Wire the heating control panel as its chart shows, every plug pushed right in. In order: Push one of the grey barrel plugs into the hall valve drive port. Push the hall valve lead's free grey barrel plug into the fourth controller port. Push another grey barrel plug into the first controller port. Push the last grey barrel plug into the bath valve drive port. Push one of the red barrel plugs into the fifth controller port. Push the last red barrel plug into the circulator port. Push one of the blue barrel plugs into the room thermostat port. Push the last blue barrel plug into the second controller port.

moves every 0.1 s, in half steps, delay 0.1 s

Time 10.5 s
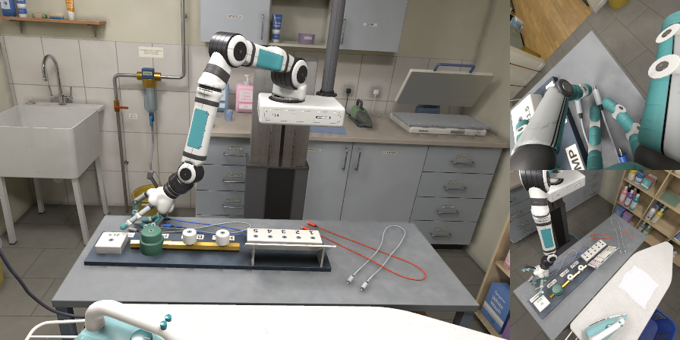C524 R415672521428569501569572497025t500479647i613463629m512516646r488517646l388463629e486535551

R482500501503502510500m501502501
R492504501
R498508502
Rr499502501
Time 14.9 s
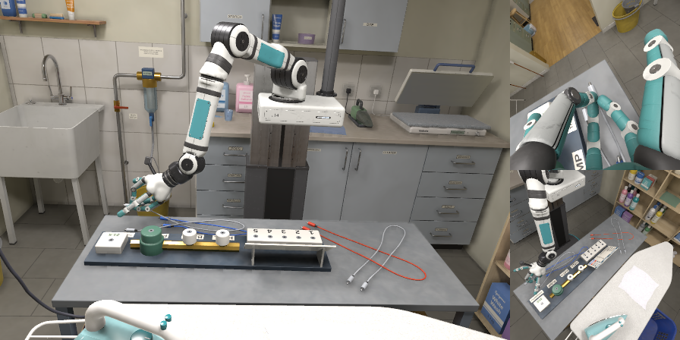C524 R412656524422562499561577520003t500493644i598468640m508507646r491507646l402468640e488523555

R504468500530460506500
R506470498530460506500
R506472494529460508500
R509474493529460508500i501500499l499500499
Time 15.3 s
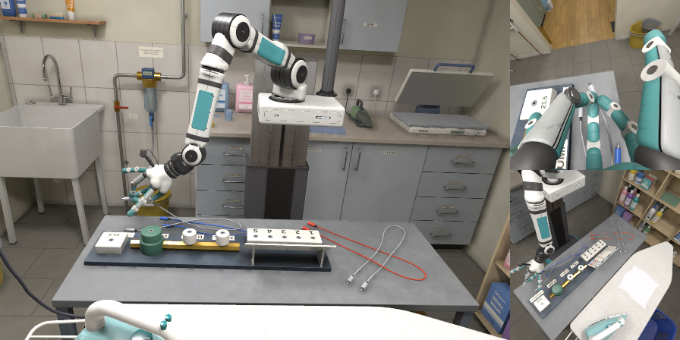C524 R412650523421560489546571554003t500493644i598468641m508507646r491507646l402468641e488517558

R511476493529460508500
R513478493529462510500i500500499l500500499
R515478491529462510500
R515478491529460510500
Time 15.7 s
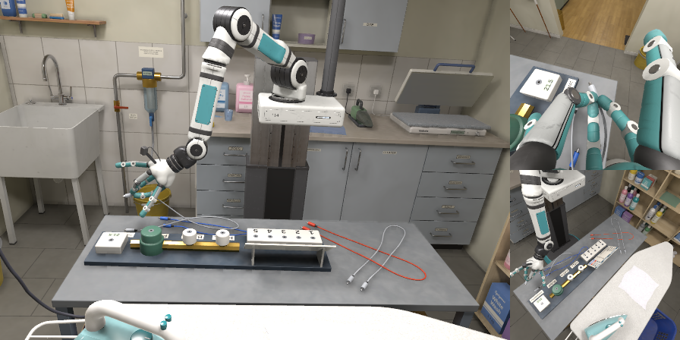C524 R415645520421558479521557579003t500493644i598468640m508507646r491507646l402468640e489513561

R517478491527460512500
R519482489527460512500
R521482487529460514500i500500501l500500501
R523482490529460514500
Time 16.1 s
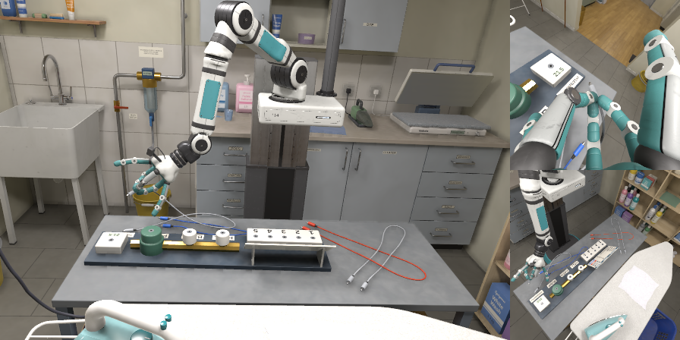C524 R418641517424557468490538592003t500493644i598468640m508507646r491507646l402468640e490509563

R525484488527460514500
R525484490525460514500l501500500
R527486490525460516500
R529486490525460516500i500500499
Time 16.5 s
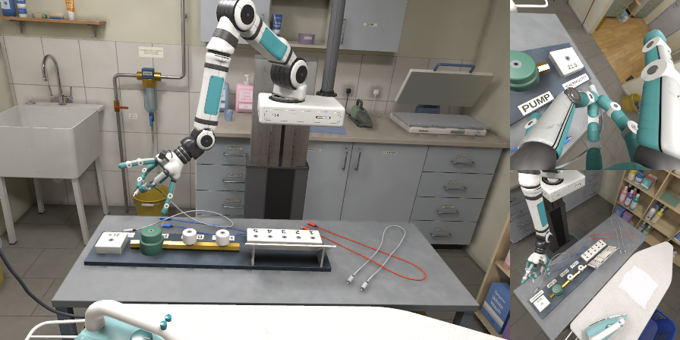C524 R424638514429557457459516590003t500493644i598468641m508507646r491507646l402468641e491506565

R529486488525460518500
R531488488525460518500i500500499
R533488488525460518500
R535490490525460518500
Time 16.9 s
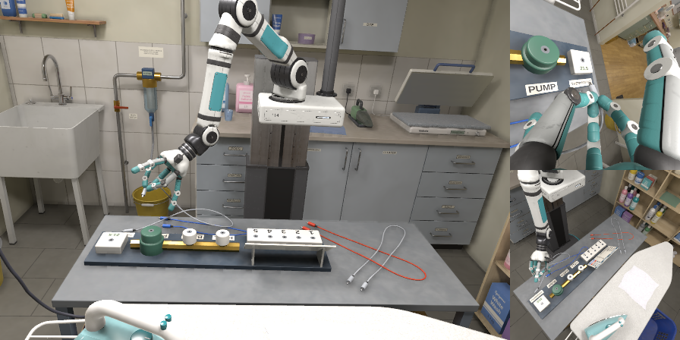C524 R430635511436557448433492574003t500493644i598468640m508507646r491507646l402468640e493503567

R535490490523460520500
R535490490521458522500
R537492491521458522500
R539494491521460520500
